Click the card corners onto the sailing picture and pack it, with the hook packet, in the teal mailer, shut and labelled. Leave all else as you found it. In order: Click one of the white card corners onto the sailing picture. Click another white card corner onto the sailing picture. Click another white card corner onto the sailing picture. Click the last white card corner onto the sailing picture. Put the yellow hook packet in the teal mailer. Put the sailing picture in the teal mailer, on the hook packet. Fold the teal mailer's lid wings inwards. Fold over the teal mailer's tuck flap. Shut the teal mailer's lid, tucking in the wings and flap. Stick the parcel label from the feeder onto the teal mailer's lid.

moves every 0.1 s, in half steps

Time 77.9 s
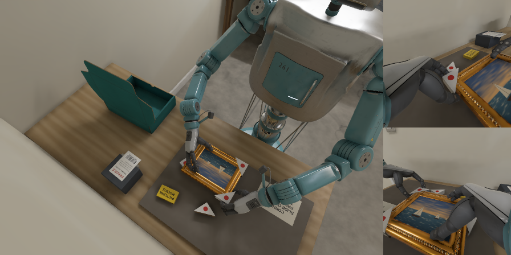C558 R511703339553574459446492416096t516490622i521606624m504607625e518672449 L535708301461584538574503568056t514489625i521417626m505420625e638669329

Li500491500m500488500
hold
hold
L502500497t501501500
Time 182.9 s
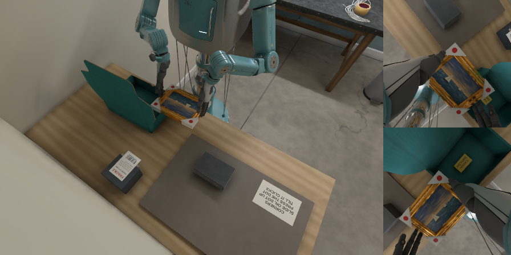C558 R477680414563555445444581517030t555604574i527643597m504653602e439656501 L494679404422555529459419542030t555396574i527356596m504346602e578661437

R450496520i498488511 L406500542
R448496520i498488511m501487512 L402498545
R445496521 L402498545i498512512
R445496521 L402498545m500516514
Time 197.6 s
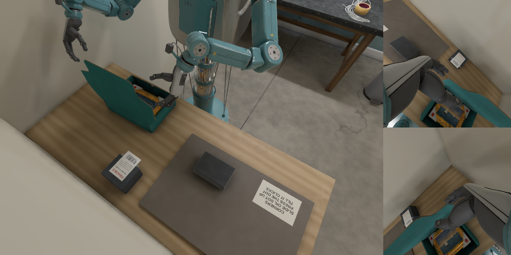C558 R381644434551548428423562487064t515510626i521588626m504591626e409647523 L467645381415550517479437575080t515500625i521406625m504406625e567632410

L506506492
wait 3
R500500500
hold
hold
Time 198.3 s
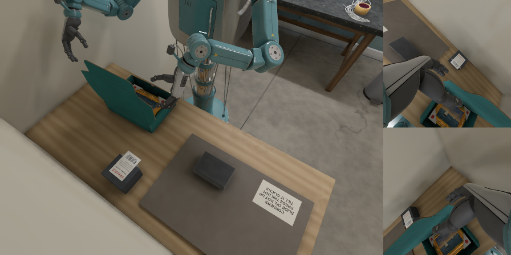C558 R381644434551548428423562487080t515500624i521594625m504594625e408647523 L467646380415550517478438575080t515500625i521406625m504406625e568632410

R497510486 L488510492
R493522471 L477522484
R493534461 L464534478
R495540458 L460540480
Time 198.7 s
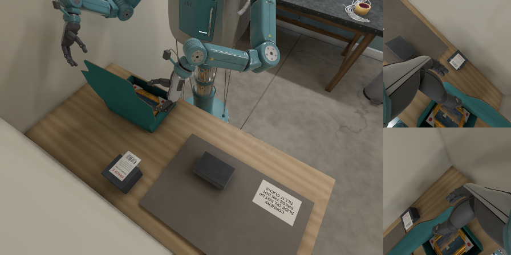C558 R380648429551548428423562487080t515500624i521594625m504594625e409646520 L463650378415550517478438575080t515500625i521406625m504406625e564633411

R504546466 L461542493
R512546479 L468542505
R516548487 L472540510
R515544488 L474538514
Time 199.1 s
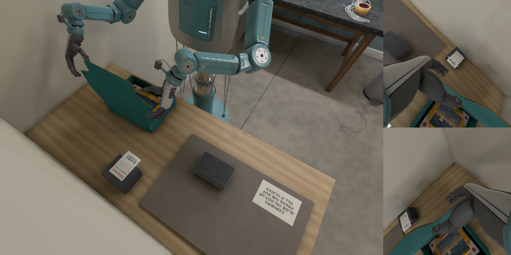C558 R381657424551548428423562487080t515500624i521594625m504594625e413649518 L455658377415550517478438575080t515500625i521406625m504406625e558636413

R514538490 L478532511
R510526492 L486524507
R505514496 L492512504
hold
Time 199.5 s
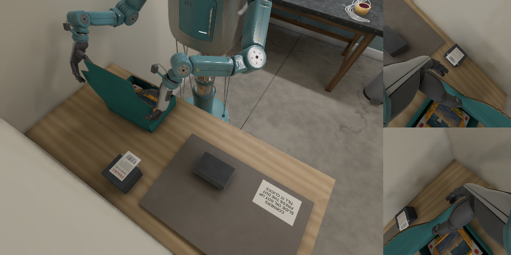C558 R383663422551548428423562487080t515500624i521594625m504594625e415651518 L452664379415550517478438575080t515500625i521406625m504406625e555639415

hold
hold
R502500501500506500500t500505500i500495500m500495500 L500500500500488500500t500495500i500505500m500505500e500498500
R502500501500514500500i500490500 L501500503500478500500t500490500i500510500
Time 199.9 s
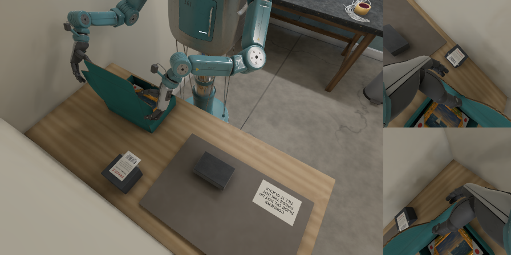C558 R384663422548548427423562490075t515502624i521592625m504592626e415652518 L452664379414550512474438574075t515498625i521408626m504408625e555639415

R503500499500518500500t500505500i500495500m500495500 L501498506499472502500t500496500i500505500m500505500
R503500499500516500500t500505500i500496500m500495500 L501500506500472500500t500496500i500504500m500505500
R502502501500510500500t500505500i500497500m500495500 L499500502500482500500t500497500i500503500m500505500
R499500502500506500500t500503500i500498500m500499500 L499502502500492500500t500491500i500507500m500503500
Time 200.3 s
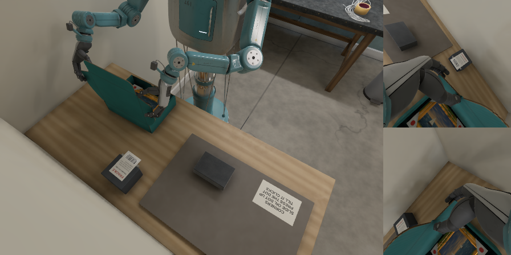C558 R384663422541548422422562497063t515507624i521585625m504586626e417654519 L452663379413549499463438569063t515492625i521415626m504414625e553640416

R502498504500512500500t500516499i500489499m500495499 L502502504501488498500t501476497i499516498m500507499
R505498506501520498500t500503500i500498500m500498500 L503500507501480498500t502464492i499523496m500512498
R507500507503524499500t500512499i500492499m500494499 L503498509501474498500t500506500i500495500m500500501
R507500507503528499500t500493500i500505500m499500500 L503498509502472497500t501519502m500497501
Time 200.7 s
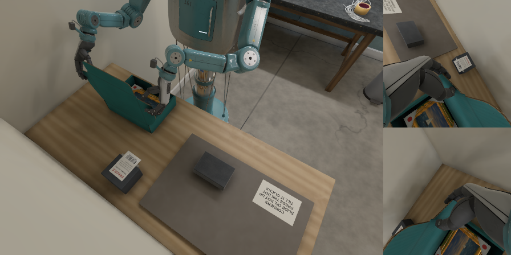C558 R384663423530549418422563509049t515517624i521579625m505583625e420656519 L453664380415550486453438563038t514475623i521426625m504418625e550642417

R512500508506532499500t500494500 L502498511503470495500t502528502m500495501
R514500507507534497500 L500498514503466495500t502519500e457514524
R514500507508534496500t500495500 L502498516504464493500t503511499m499498500
R513500509508536496500 L502500516506464495500t502503500i500501500
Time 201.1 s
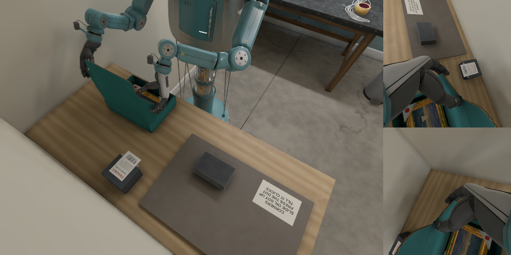C558 R386663425511552415428563530060t514510624i521584625m504585625e424658517 L453663382422554469438438548069t513499624i521416625m505414626e543644421

R514498507511536495500t501497500e515498474 L499500516509464494500t502487500i500506500m499504499
R518498505512536493500e505490475 L496500517512462493500t503474499i500513499m500508499
R517498504510536492500t502499500e498486474 L496500517512462493500t504462495i499520497m500512498e442494528
R518498505510534492500e504488473 L495498518511466495500t503472495e443504538
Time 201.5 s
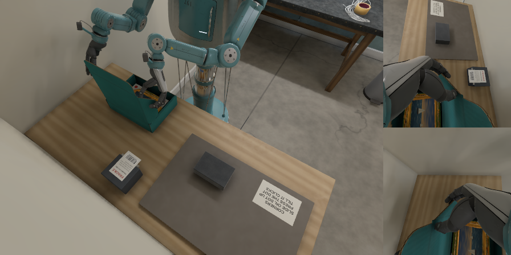C558 R388663426494557418439563548062t514508624i521584625m504585625e426657512 L453664385433559455427438529041t514478623i521428624m505417625e533643426

R522500507505518496500m499498500 L496498524t502485497i500510498m499513498e463510533
R526500508501500498500t502499500 L496500527500500500500t502498500i500502501m499512499
R528500509499490502500t502500500 L498500528497508501500t501504502i501498502
R529500507499488502500 L495500528497510501500t501516503i500484503m499497500
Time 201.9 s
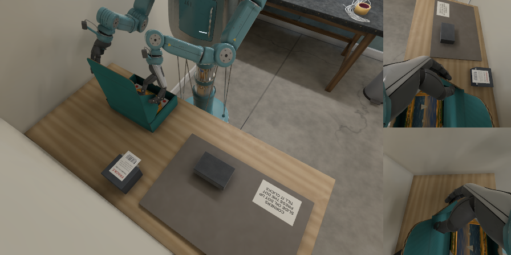C558 R393663428490558419442562552063t516508624i521584625m504588625e427658512 L453664390436560453425439525025t515469622i521435624m505424625e529645430

R531502504497490501500t500501500m499495500 L487500530496512502500t500506502i500497501m499507500
R532502500497490501500 L483500529498512503500t500508502i500494501m499504500
R535502495496488502500t499501500m499493500 L480502530499512502500t500509501i500494500m499502500
R528502495497490501500m499492499 L481500524499510502500t500514500i500486500m500494499
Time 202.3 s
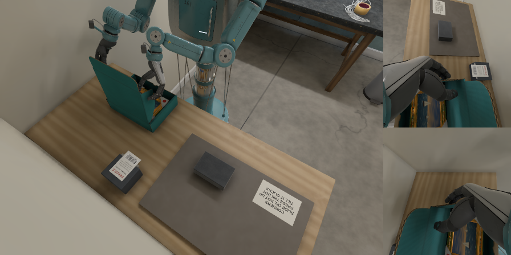C558 R398663428494557418438562547063t516509624i521584625m504588626e429660515 L451663395432559456427439530040t515479625i521427626m504422626e529647432

R517500497 Lm500493499
Rm500492499 Lm499495499
Lm499498499
R500500500500500500500m500491499 L500500500500500500500
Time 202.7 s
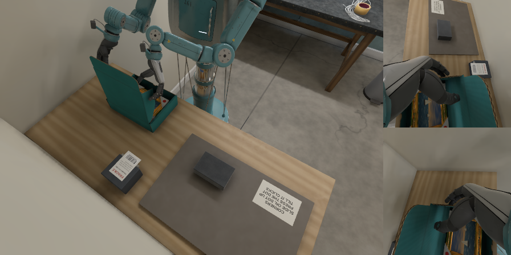C558 R400663428496556418437563546061t515509624i521584625m504586625e430661515 L450663397431558457428439532061t515490624i521416625m504413625e529647432

hold
L500500500m499502500
Rm500493499
Lm499503501
R506498495m501493499 L495502504499502502500m499504501
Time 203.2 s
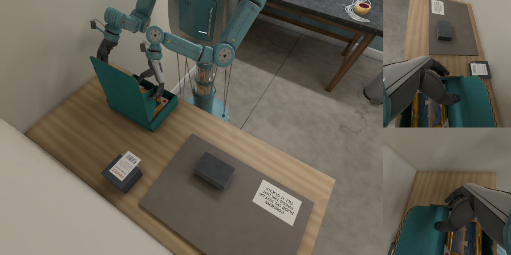C558 R400664429495557418437562547060t515509624i521584625m504584625e430661515 L450663396432558457428439532061t515490624i521416625m504413625e529647432

R516498487497494501500e494496498 L483502515499510504500
R525498478497488501500e494496498 L472502524498514506500m499505500
R527498477496488499500e501498496 L469502525498514506500
R526498479496490499500 L472502520497512505500m499506500
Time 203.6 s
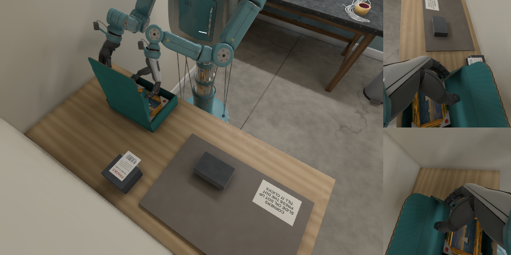C558 R403663426499555417435563542060t515509624i521584625m505584625e429660515 L445663400427556461432438538061t515490624i521415625m504413626e528648433

R518500488 Lm500506500
R504500498500496500500m499496500 L499500502
R484500509m499498500 L517500490
R469500517m499499500 L530500481
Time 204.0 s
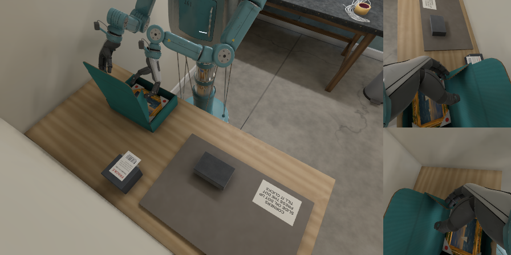C558 R403663426501555416433563540058t515509624i521584625m504579625e429660515 L446663400425555462434437541059t515490624i521415625m504418626e529648433

R464502521m499501500 L535500478m500502499
R465502520497494501500m499502500 L535500478500506500500
R464500517494480501500m500503500 L530502477496520502500m500500499
R467500514492470504500 L527502475494530505500e568508471
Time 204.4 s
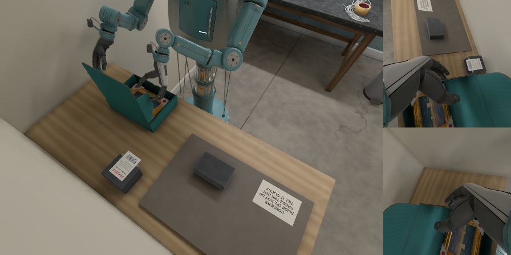C558 R396663429509553416430563532059t515509624i521584625m504582625e425661520 L452663396422553468438437548059t515490624i521415625m504418625e537651430

R466500508492472504500m500503500 L522500471494528505500m501499500e560504476
R468500500494480501500 L516500472495522504500m501498500e539504488
R481500499497488501500 L507502483m500498501
Rm501501500
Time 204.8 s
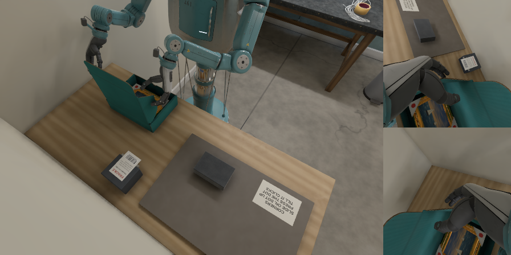C558 R392663430519550416425563521060t515509624i521584625m503584625e421659526 L455663392417551477446437557059t515490624i521415625m504417625e546652427

R499500502
hold
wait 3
L499500502
hold
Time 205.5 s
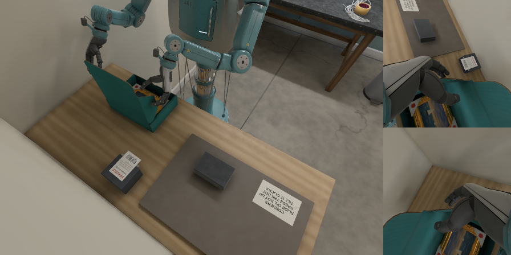C558 R392663430519550416425563521060t515509624i521584625m505584625e421659526 L455663392417551477446437557060t515490624i521415625m504416625e546652427

hold
R494472505t500502500i500498500m500499500 L507472497t500498500i500501500m500501500
R488440514t500505500i500495500m500495500e474478492 L517442497t500495500i500505500m500505500
R496410527e465470491 L526414508
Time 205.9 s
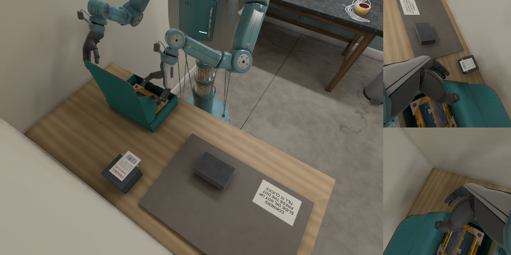C558 R390655432519550416425563521055t515512624i521581625m505582625e419657525 L457656391417551477446437557055t516488624i521418625m504418626e546650425

R508396534502496504500t500504500i500497500m500499500 L529408525498504499500t500494500i500503500m500502499
R517386511503480514500t501514499i500491500m500497500 L508434532483518496500t500485498i500509499m500505499
R519388479504464527500t500503500i500498500m500499500 L483476529468534493500t499500500i500501500m500501500
R521404459504454534500t500510499i500493500m500495500 L468508526461540490500e520494489
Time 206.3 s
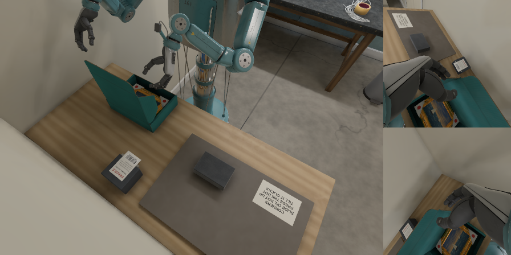C558 R394632432526555420415552508042t516520624i521575625m505579625e411648519 L457645398415550483455449573042t515480624i521423625m504422625e546647422

R521424451504450537500t499494500i500504500m499500500 L469520525460540487500e521494490
R521448451504450537500 L471524529459538486500m500499500e520496492
R521466454504452537500t500493501 L473526530457536485500
R523480452504452537500 L474530531455536484500
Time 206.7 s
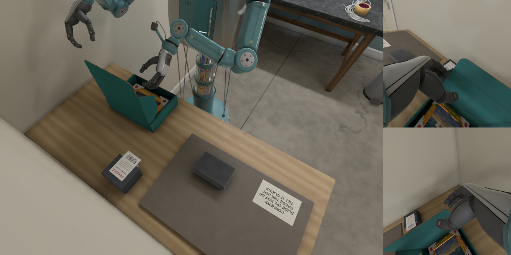C558 R399623423536566434407528478049t515515624i521578625m504579625e406637513 L451650404417555489474479594050t514486624i521421625m504421625e550646420

R521488451502452536500 L477532530456534482500t501500500
R524494451502452536500 L480534533456532480500
R523496452501452537500 L479534534456530480500e501494496
R523496452503452538500 L481536535454530479500e498494496
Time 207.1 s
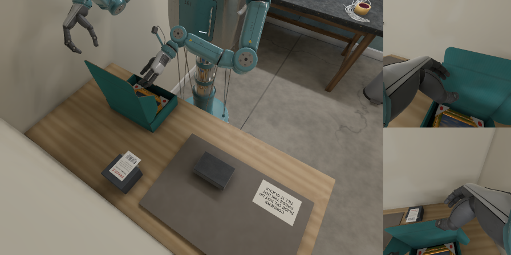C558 R403622414538576447414508450049t515515625i521579625m504579625e405632508 L447657410423562489493509599050t515486624i521421625m504421625e551645420

R524498451504452537500 L483538536454530479500e495496497
R525498452504452537500 L484540538454528479500e493498500
R525500452504452537500 L483540539454528479500e489498502
R524502454504452537500 L484542542454528479500e485498504
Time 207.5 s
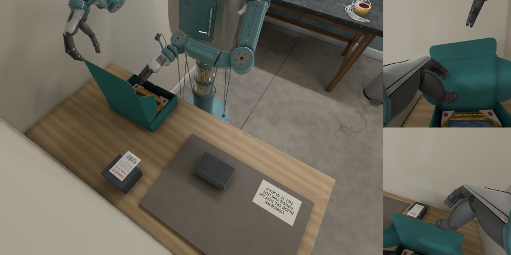C558 R409622404531588464440488421049t515515625i521579625m504579625e406625502 L443666418431570480520544587050t515486624i521421625m504421625e549645420

R527508453502452536500 L484546545454526479500e482502505
R527514453501452537500 L484550549454526479500e476506510
R526520455504452537500 L483552554454526479500e473508515
R520518463503462531500 L486546546461522483500e475506515
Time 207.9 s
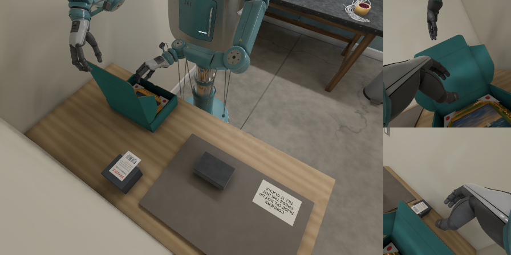C558 R413625394517595475475480405049t515515625i521579625m504579625e410619495 L440677428437571469543565563050t515486624i521421625m504421625e544646422

R515512474501472523500 L490536537473516486500
R507508486 L494518520487508494500
R503502495501494503500 L498506506497502498500
hold
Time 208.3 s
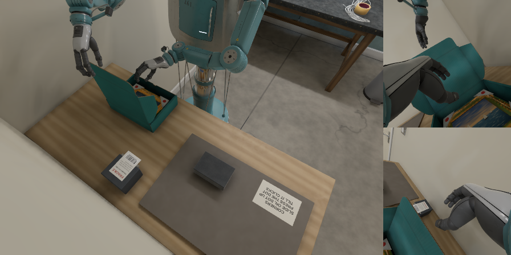C558 R415627392513596477486479403049t515515625i521579625m504579625e412617492 L439680432439571465548568554050t515486624i521421625m504421625e542646424

hold
hold
L500500500t504498501i501496500m500499500
Lt528485499i502481498m500487502
Lt549462487i503458490m500462499
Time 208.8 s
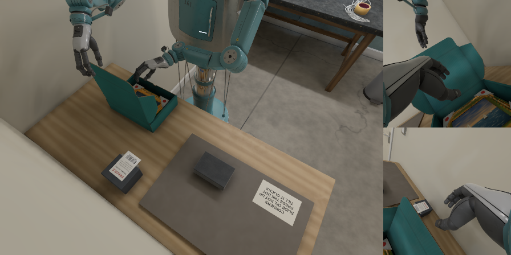C558 R415627392513596477485479403049t515515625i521579625m504579625e412617492 L439680432439571466548568555052t531479625i522410625m504414627e542646424

Lt550441469i505446476m500441488
Lt523431456i504457475m501443478
Lt494441459m501463478
Lt483465475i501490491
